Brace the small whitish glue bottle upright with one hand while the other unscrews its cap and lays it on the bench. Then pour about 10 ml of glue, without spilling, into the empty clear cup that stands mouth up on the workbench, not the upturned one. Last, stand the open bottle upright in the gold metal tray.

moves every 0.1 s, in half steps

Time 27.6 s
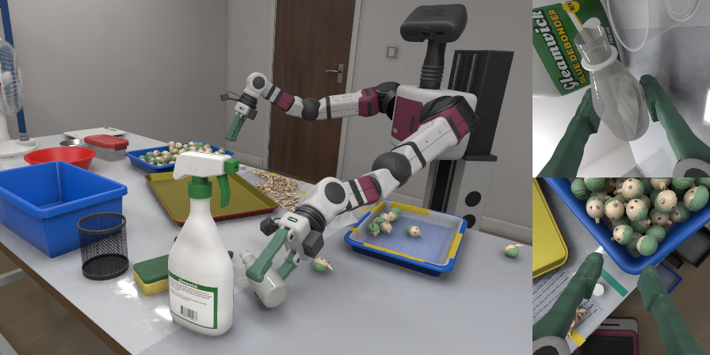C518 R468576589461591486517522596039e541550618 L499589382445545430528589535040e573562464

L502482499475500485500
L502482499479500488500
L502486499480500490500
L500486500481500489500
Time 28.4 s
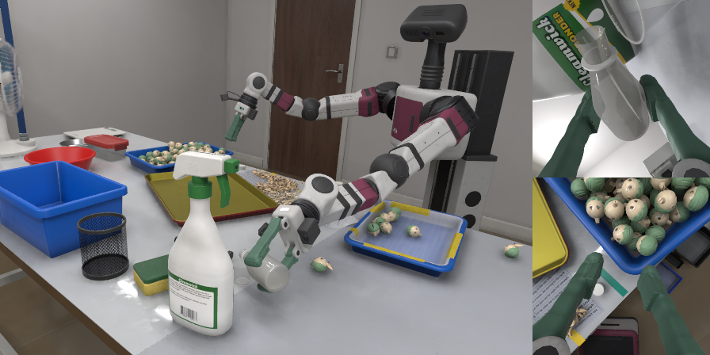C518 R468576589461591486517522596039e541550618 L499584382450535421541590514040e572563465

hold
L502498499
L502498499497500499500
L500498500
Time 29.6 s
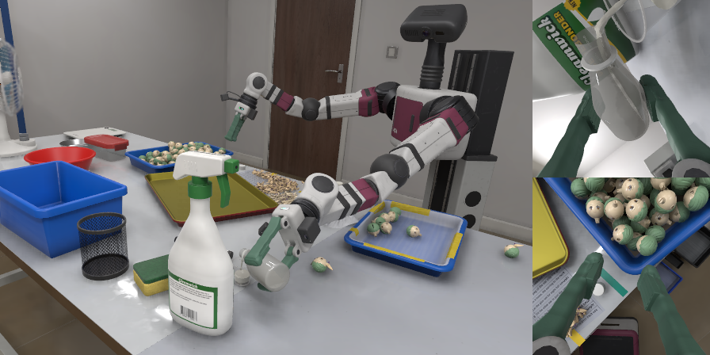C518 R468576589461591486517522596039e541550618 L499584382450535421540590515040e572563465

L500514500516500510500
L500518500524500513500
L500518500527500516500
L499518503527500516500
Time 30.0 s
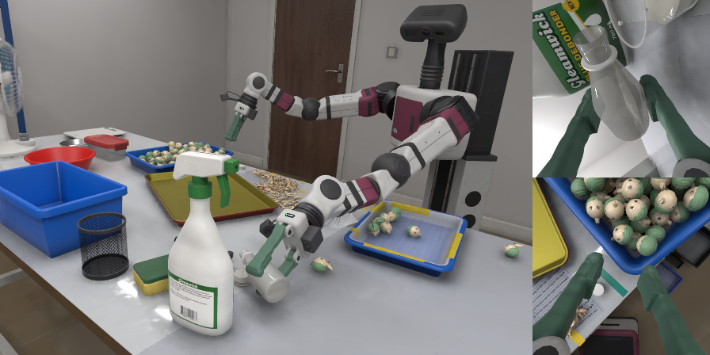C518 R468576589461591486517522596039e541550618 L499588382446543428531590531040e573562464

L499514503522500514500
L499508503516500510500
L500504500509500505500
hold
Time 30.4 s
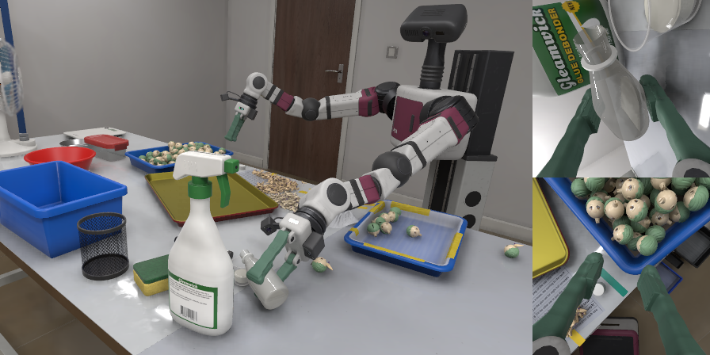C518 R468576589461591486517522596039e541550618 L499590382443547433525588540040e573561463

hold
hold
hold
hold
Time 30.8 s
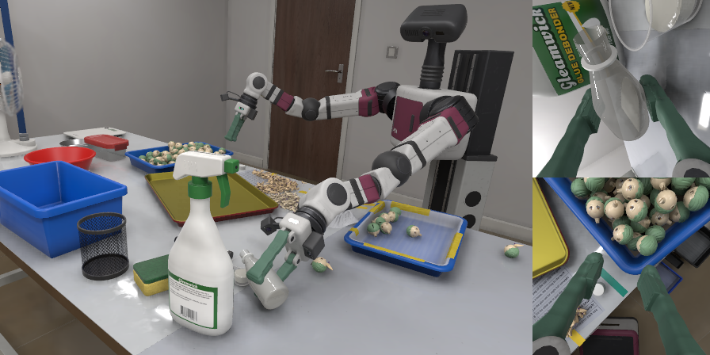C518 R468576589461591486517522596039e541550618 L499590382443547432525588540040e573561463

hold
hold
hold
hold
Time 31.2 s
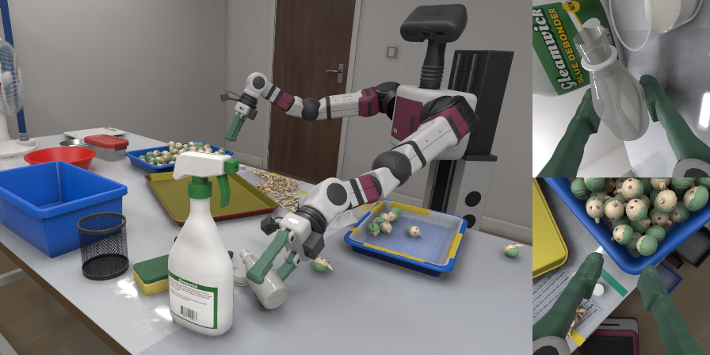C518 R468576589461591486517522596039e541550618 L499590382443547432525588540040e573561463

L501496502495500498500
L502492499488500494500
L502486499481500489500
L502482499478500486500
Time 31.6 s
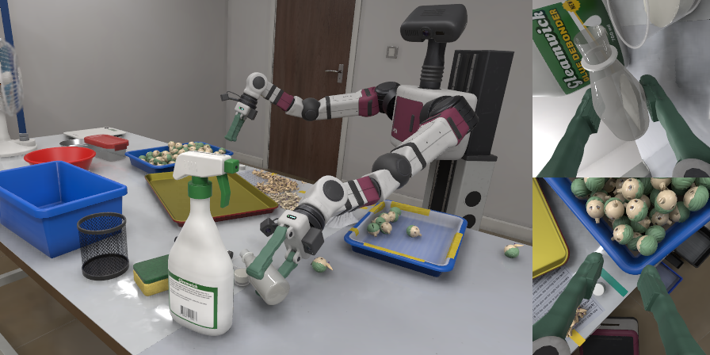C518 R468576589461591486517522596039e541550618 L499588382446543428531590531040e573562464

L502484499478500486500
L502486499479500488500
L501486502482500491500
L501488502485500492500
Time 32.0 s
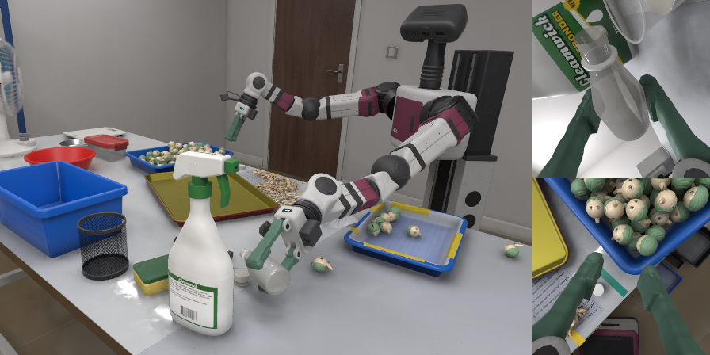C518 R468576589461591486517522596039e541550618 L499585382449537422539590518040e573563465

L500490500488500494500
L500494500494500496500
hold
hold
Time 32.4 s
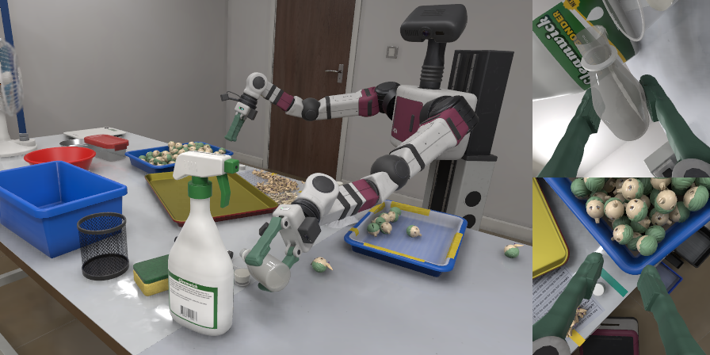C518 R468576589461591486517522596039e541550618 L499584382450535421541590514040e573564465

L500502500504500503500
L500506500510500506500
L502512499519500511500
L502518499525500515500
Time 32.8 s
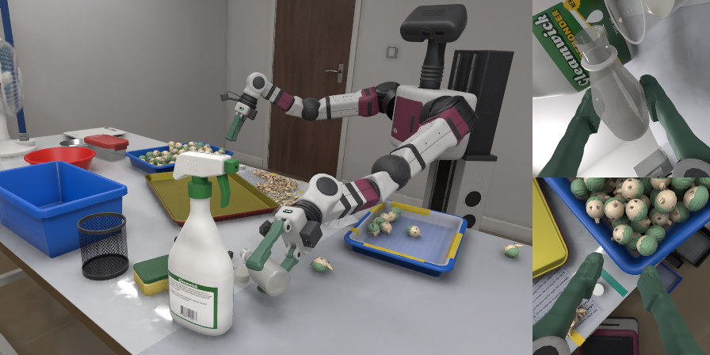C518 R468576589461591486517522596039e541550618 L499586382448539424535591523040e573563464

L500520500527500516500
L499518503527500516500
L499512503522500514500
L501508502516500510500
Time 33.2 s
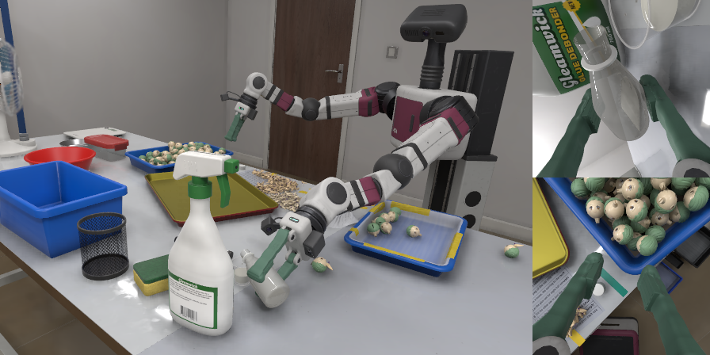C518 R468576589461591486517522596039e541550618 L499590382443546432525589539040e574562463

L500504500509500505500
L500500500
hold
hold
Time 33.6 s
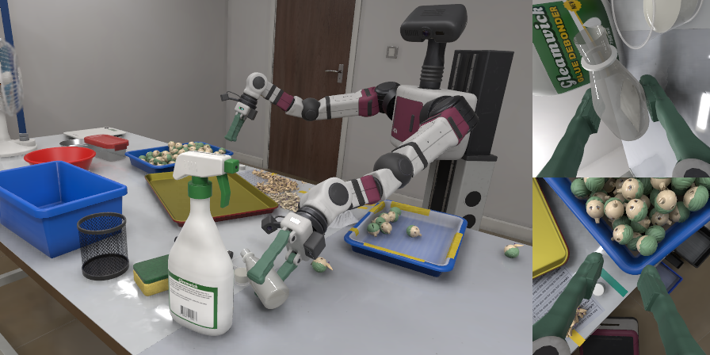C518 R468576589461591486517522596039e541550618 L499590382443547433524588541040e574562463

hold
hold
hold
L500498500494500496500
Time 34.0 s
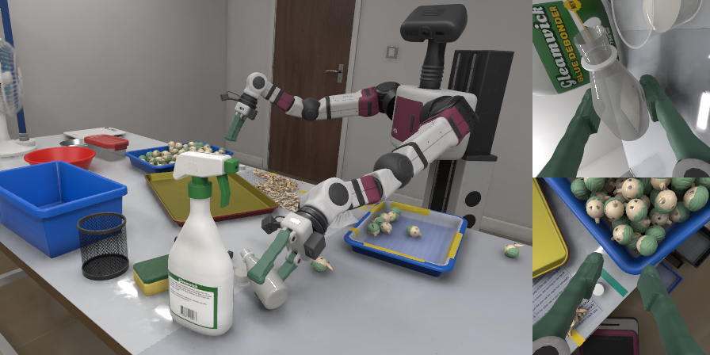C518 R468576589461591486517522596039e541550618 L499590382443547433524588541040e574562463

L500494500485500492500
L500486500478500486500
L502482499475500485500
L500482500476500487500
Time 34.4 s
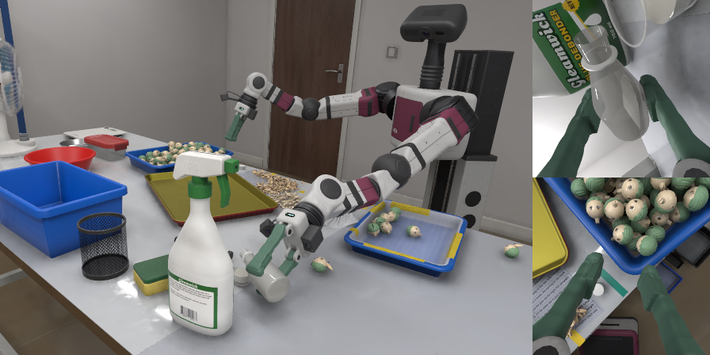C518 R468576589461591486517522596039e541550618 L499587382447541426533590526040e573563464

L500484500479500488500
L500486500481500489500
L501488502484500490500
L501490502488500494500
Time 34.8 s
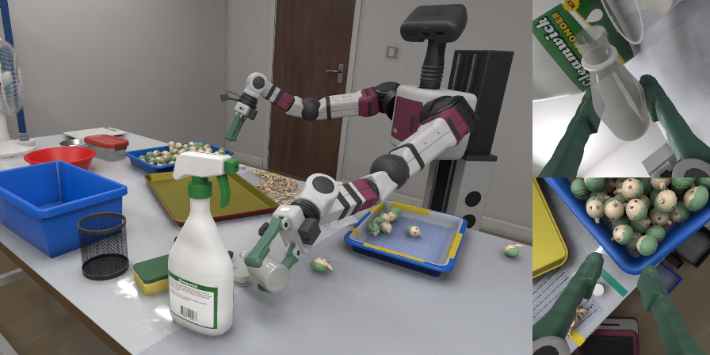C518 R468576589461591486517522596039e541550618 L499584382450535421541590515040e572563465

L502494499494500496500
hold
L500498500498500501500
hold
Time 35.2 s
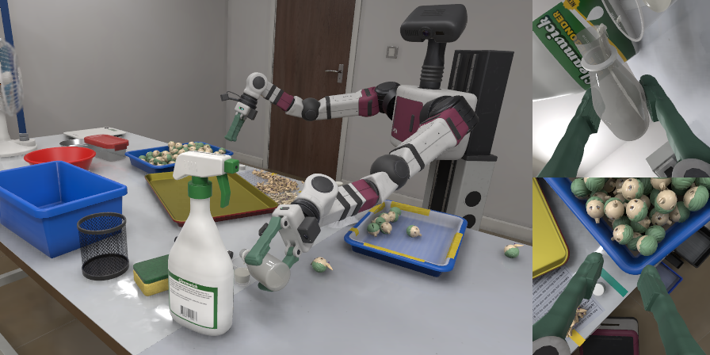C518 R468576589461591486517522596039e541550618 L499584382451534420542590512040e572563465

hold
L500504500506500504500
L500508500512500507500
L500512500519500511500
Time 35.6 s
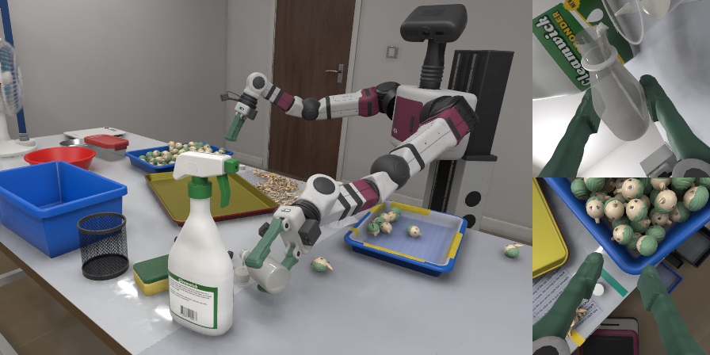C518 R468576589461591486517522596039e541550618 L499585382449537422538591518040e573563465

L502518499524500513500
L500518500527500516500
L499518503527500516500
L499514503522500514500
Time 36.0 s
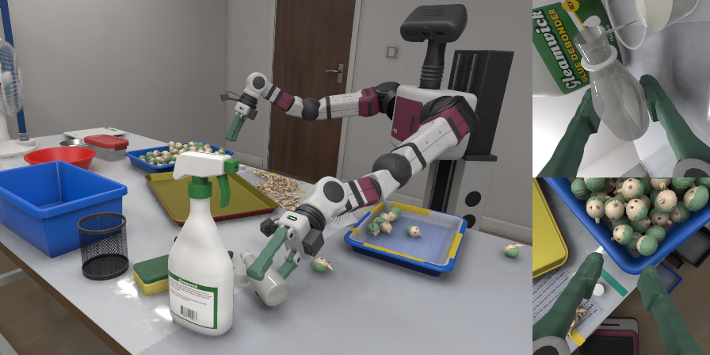C518 R468576589461591486517522596039e541550618 L499589382444545430527589536040e573562464

L501508502518500509500
L501504502
L500500500503500501500
hold
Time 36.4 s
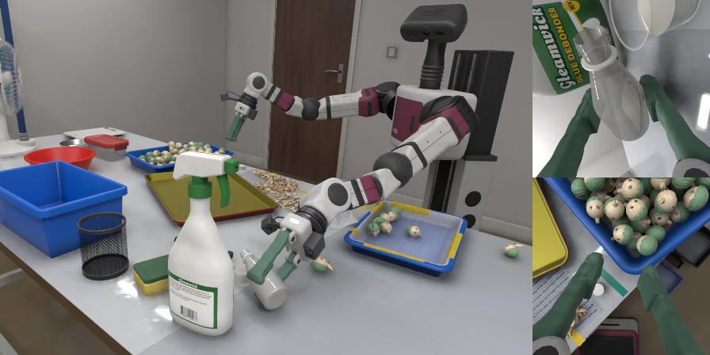C518 R468576589461591486517522596039e541550618 L499590383443547433524588541040e573562463

hold
hold
hold
hold
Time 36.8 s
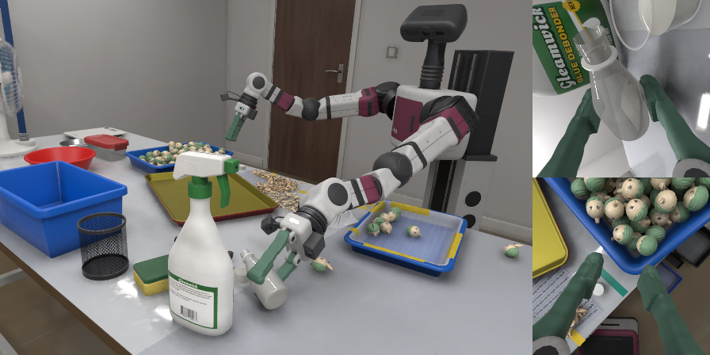C518 R468576589461591486517522596039e541550618 L499590382443547433524588541040e573561463

L501500502504500503500
L499496503510502506500
L499488503516500510500
L499478503522500514500
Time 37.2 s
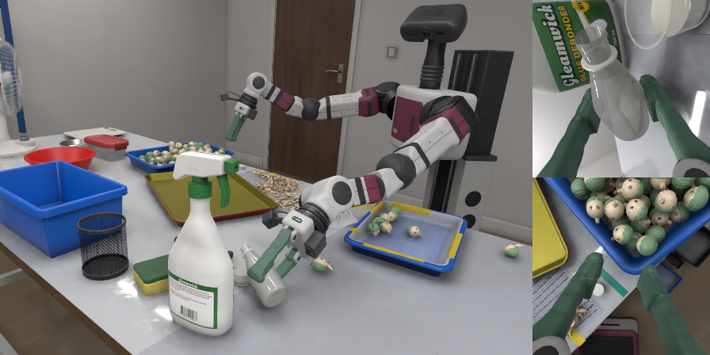C518 R468576589461591486517522596039e541550618 L499589383440549437519585549040e575562462

L499460507524500513500
L496444515524502513500
L491442537528508511500
L485448562530514508500
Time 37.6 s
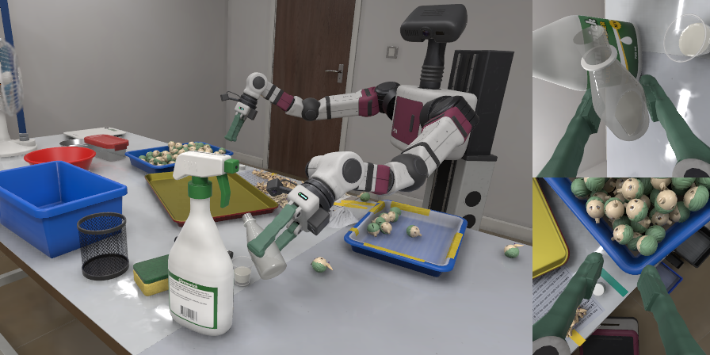C518 R468576589461591486517522596039e541550618 L497577389433555450513576564040e579560456

L482462579529518506500
L481478586530520503500
L480490594530522503500
L479494596530522503500
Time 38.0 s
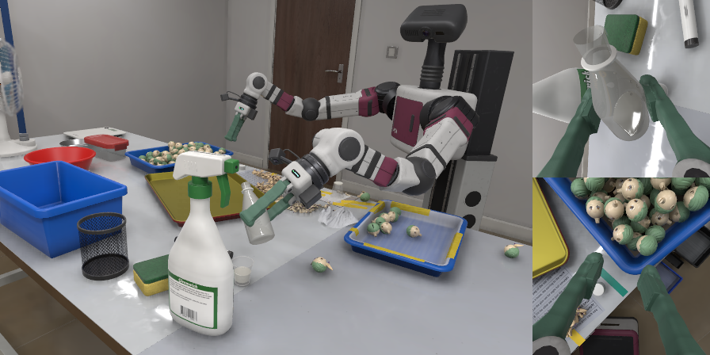C518 R468576589461591486517522596039e541550618 L493573408425561473521561576040e583561454

L478498599533522504500
L478500602533522504500
L478502603531522505500
L482502602531522505500
